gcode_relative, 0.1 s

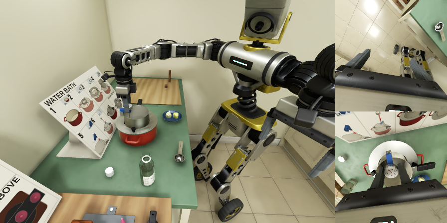R 574 -151 161, -1 -2 -100, -42 -91 2, 36. L 300 355 261, 0 0 -100, 0 -100 0, 110. Base. Camera 673 460 530, -37 -75 -55, -91 42 3

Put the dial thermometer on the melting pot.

T1 G91 G1 X0.1 Y0.0 Z-0.8 A0.0 B0.0 C0.0 S26.4
